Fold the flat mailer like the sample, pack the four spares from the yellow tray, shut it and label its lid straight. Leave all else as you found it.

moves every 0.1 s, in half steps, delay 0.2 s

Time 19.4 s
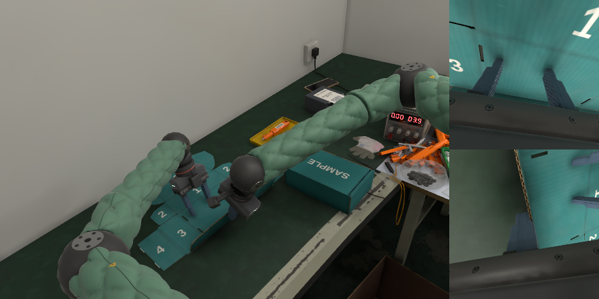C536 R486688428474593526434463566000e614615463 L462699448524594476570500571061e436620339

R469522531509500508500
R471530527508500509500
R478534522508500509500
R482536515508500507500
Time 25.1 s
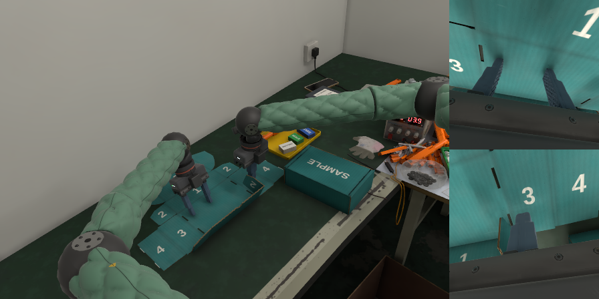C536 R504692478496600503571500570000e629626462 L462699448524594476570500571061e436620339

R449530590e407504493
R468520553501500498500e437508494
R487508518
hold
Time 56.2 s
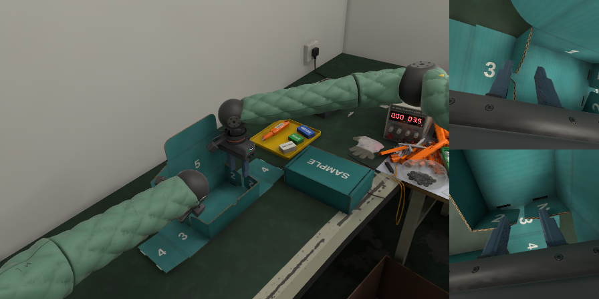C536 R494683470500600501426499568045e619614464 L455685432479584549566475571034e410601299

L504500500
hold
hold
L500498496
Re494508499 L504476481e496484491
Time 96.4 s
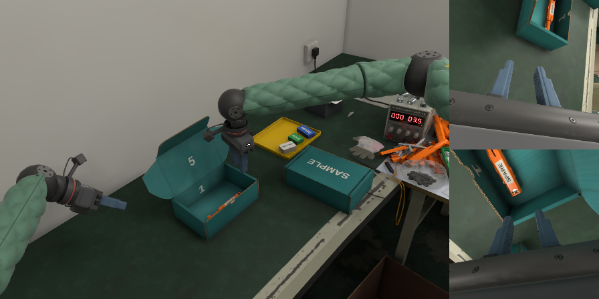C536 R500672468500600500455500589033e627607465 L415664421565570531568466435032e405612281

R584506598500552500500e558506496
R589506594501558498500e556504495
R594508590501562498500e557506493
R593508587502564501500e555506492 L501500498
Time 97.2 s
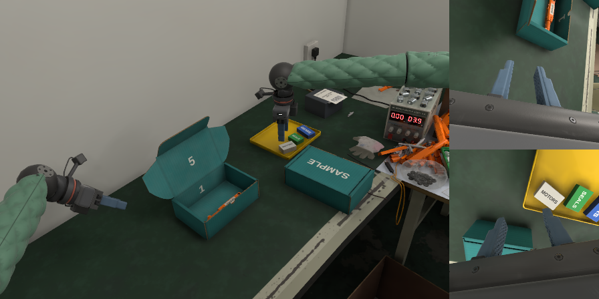C536 R539675510500600500542500591054e656608461 L415664421565570531568466435032e405613281

R596508586501566498500e527498492
R588508580502560501500
R555504549502536501500
hold
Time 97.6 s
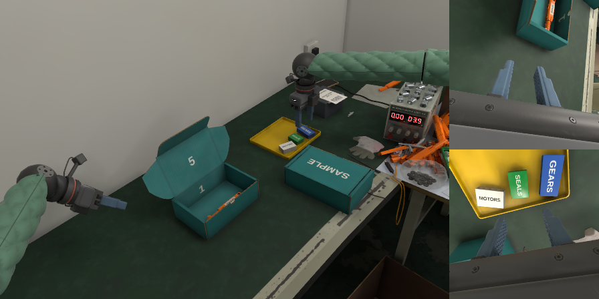C536 R557677527500600499577500564054e663608460 L415664421565570531568466435032e405612281

R497498498501500498500
hold
R498504499500500500497
R494534506500500500496
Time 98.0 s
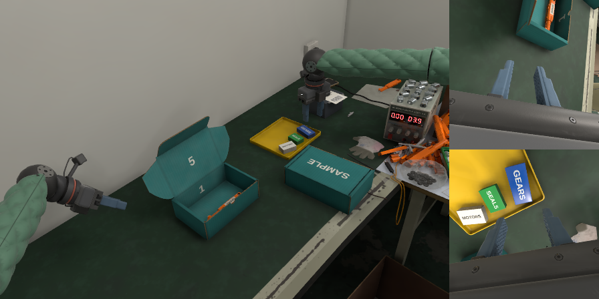C536 R564678534500600500586500550054e665608459 L415664421565570531568466435032e405612281

R488562514
R488572514502502501497
R493564508e472524505
R496556502500500500497e476520502
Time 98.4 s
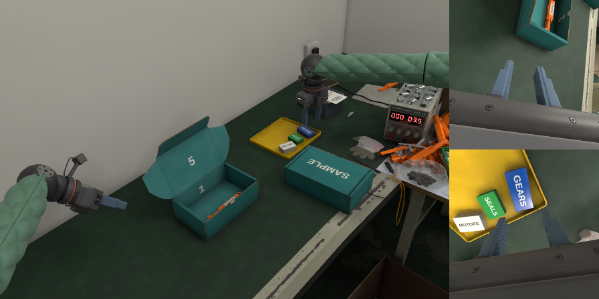C536 R562687536500600499587500550047e660613460 L415664421565570531568466435032e405612281

R500546500e481520501
R501528498500500500497e488512500
hold
R499498497502500501497
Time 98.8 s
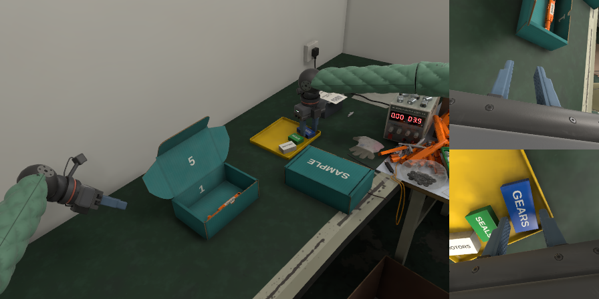C536 R562699537500600499587500550041e658616460 L415664421565570531568466435032e405612281

hold
R501500498501500498497
hold
R499500497500500500497
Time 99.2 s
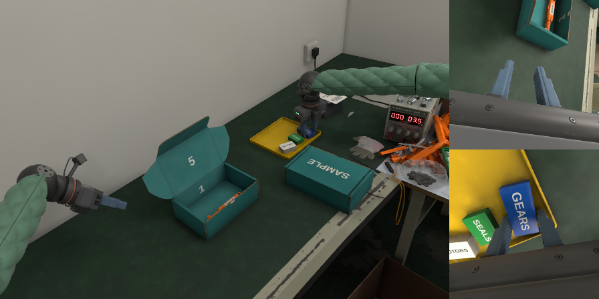C536 R562699537500600500587500550036e658616460 L415664421565570531568466435032e405612281

hold
hold
R501490498
R501442498
R497390494
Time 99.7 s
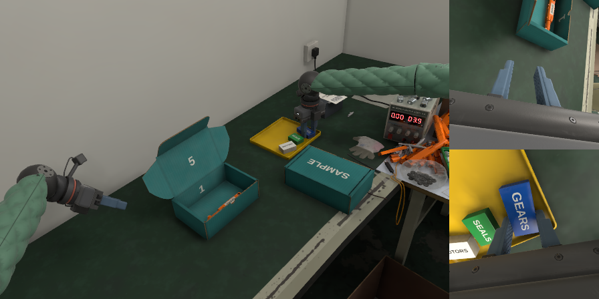C536 R562699537500600500587500550035e658616460 L415664421565570531568466435032e405612281

R482374476500498500500e500458504
R461398455500496500500e490466506
R434438430500492500500e481480505
R417478411500490500500e465494510
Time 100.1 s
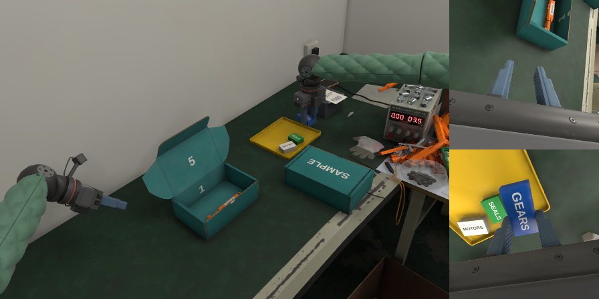C536 R559677534500600500586500551035e660607460 L415663421565570531568466435032e405612281

R410496403500490500500
R409500400500490500500
R411502401498488499500e447508509
R409502400498488499500e440506509
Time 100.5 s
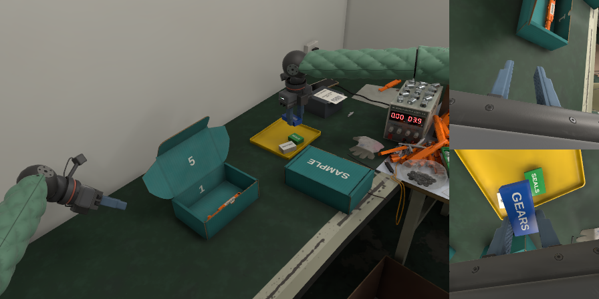C536 R541672515500600501583500556035e654607462 L415664421565570531568466435032e405612281

R410502403500490500500e435506509
R408506399500490500500e431508509
R407502404499490502500e424504508
R406502406499492502500e416506506
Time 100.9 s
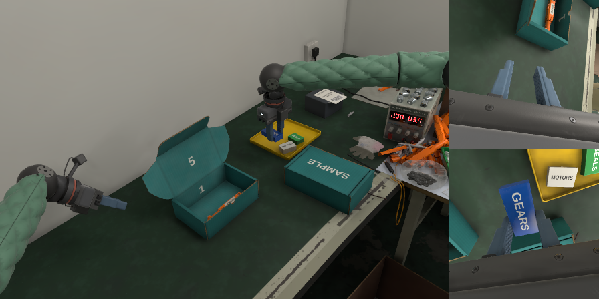C536 R521673494500600501577499563035e641608464 L415664421565570531568466435032e405612281

R404502406500494500500e407510502
R401508407500496500500e402512499
R402506410499496502500e399512496
R405504412499494502500e401508492
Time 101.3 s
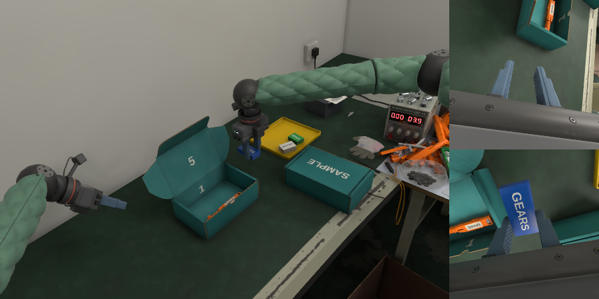C536 R500674473500600500574499567035e622609464 L415664421565570531568466435032e405612281

R404504409500494500500
R406506410500496500500
R404506409499496502500e391510477
R410506415499496502500
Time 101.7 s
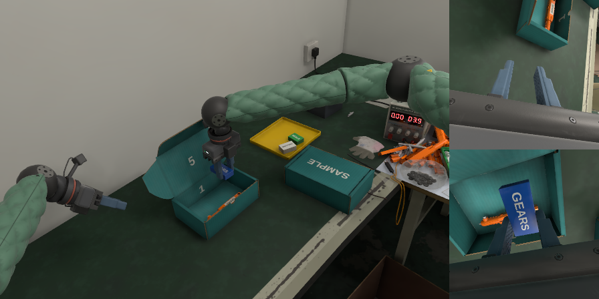C536 R481675456500600500572500570035e607610463 L415664421565570531568466435032e405612281

R448502450
R485502482500498500500
hold
hold
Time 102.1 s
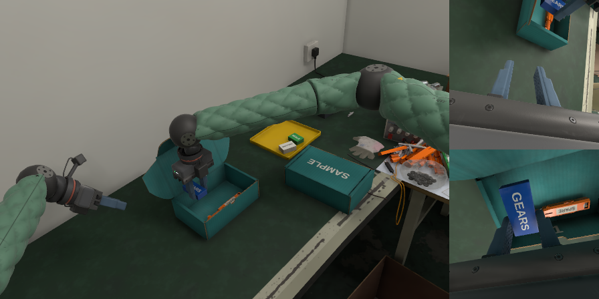C536 R463676440500600500570500572035e588611458 L415664421565570531568466435032e405612281

R502536501
R501574503
R502588505e491542492
R502582505
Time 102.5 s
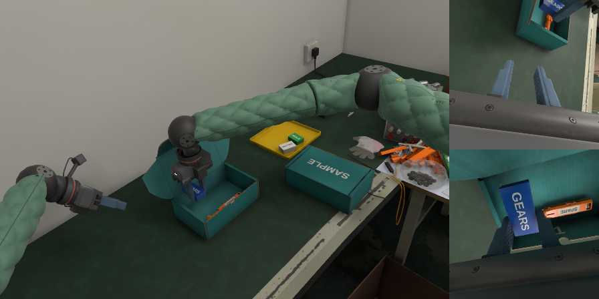C536 R463679440500600500569500572035e587613458 L415664421565570531568466435032e405612280

R502562501
R501542498502502501509
R501522498
hold
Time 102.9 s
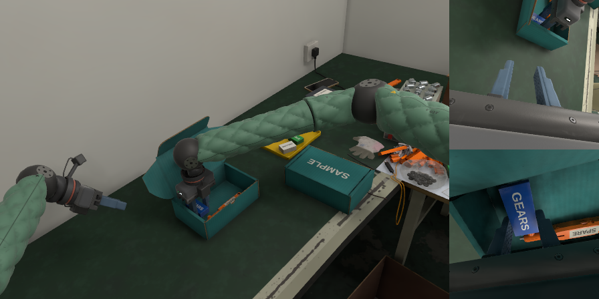C536 R463697441500600500570500572035e586622457 L415664421565570531568466435032e405612281

R503500499
R503490499
R502442501e498474503
R506390506500498500500e504444509
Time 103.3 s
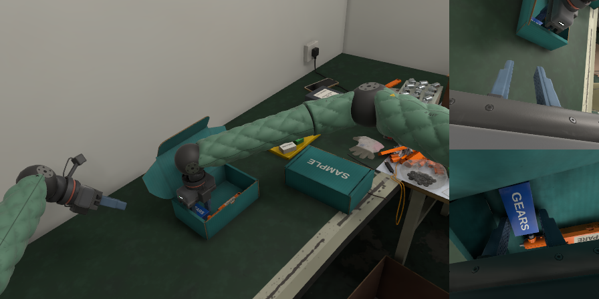C536 R463699441500600500570500571044e586623456 L415664421565570531568466435032e405612281

R521372519500496500500e520438514
R542388535500494500500e541450516
R571436561500486500500e572472520
R596480582498478499500e592492520
